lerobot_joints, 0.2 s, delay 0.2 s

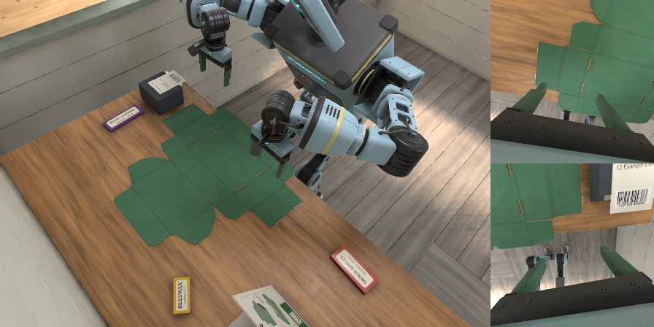R joints 145 57 -88 131 109 -97 67, 392 -233 118, 1 -1 -100, 13 -99 1, 102. L joints 145 36 -92 98 105 -96 62, 531 168 140, 2 0 -100, 0 -100 0, 93. Torso joints 257. Base. Camera 1019 525 939, -44 -40 -81, -73 67 7
{"right_j1.pos": 145.3, "right_j2.pos": 57.4, "right_j3.pos": -88.5, "right_j4.pos": 130.5, "right_j5.pos": 108.9, "right_j6.pos": -96.9, "right_j7.pos": 66.7, "right_grip.pos": 93, "left_j1.pos": 144.8, "left_j2.pos": 36.1, "left_j3.pos": -92.2, "left_j4.pos": 97.8, "left_j5.pos": 105.1, "left_j6.pos": -96.2, "left_j7.pos": 62.2, "left_grip.pos": 85, "t1.pos": 256.8, "forward.pos": 0.0, "left.pos": 0.0, "turn_left.pos": 0.0}

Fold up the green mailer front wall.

{"right_j1.pos": 142.6, "right_j2.pos": 44.8, "right_j3.pos": -87.4, "right_j4.pos": 129.8, "right_j5.pos": 105.8, "right_j6.pos": -94.5, "right_j7.pos": 50.2, "right_grip.pos": 54, "left_j1.pos": 142.7, "left_j2.pos": 31.5, "left_j3.pos": -93.1, "left_j4.pos": 98.0, "left_j5.pos": 99.6, "left_j6.pos": -91.5, "left_j7.pos": 66.4, "left_grip.pos": 76, "t1.pos": 257.5, "forward.pos": 0.2, "left.pos": 0.0, "turn_left.pos": 0.0}
